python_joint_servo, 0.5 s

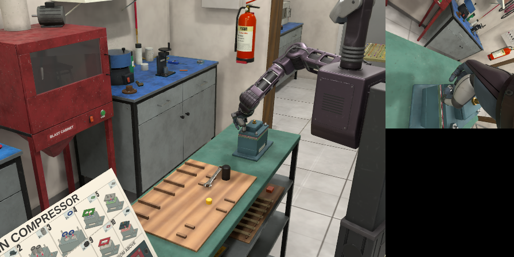R joints 98 17 -130 98 56 -72 112, 530 -88 112, -6 -17 -98, 94 -35 0, 9, tips 14 24 91, 15 53 91, 5 37 63, -8 34 56, -18 33 50. Torso joints 776. Base. Camera -452 1106 775, 68 -63 -39, -68 -73 0
arm.servo_j([1.702, 0.295, -2.262, 1.702, 0.976, -1.254, 1.956])
arm.gripper.move(0.009)
arm.move_thumb(0.014, 0.024, 0.091)
arm.move_index(0.015, 0.053, 0.091)
arm.move_middle(0.005, 0.037, 0.063)
arm.move_ring(-0.008, 0.034, 0.056)
arm.move_little(-0.018, 0.033, 0.050)
torso.move(0.776)
base.move(0.000, 0.000, 0.000)

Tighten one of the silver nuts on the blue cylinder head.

arm.servo_j([1.716, 0.301, -2.283, 1.740, 0.971, -1.253, 1.988])
arm.gripper.move(0.008)
arm.move_thumb(0.015, 0.025, 0.090)
arm.move_index(0.015, 0.054, 0.091)
arm.move_ring(-0.008, 0.033, 0.055)
arm.move_little(-0.017, 0.033, 0.050)
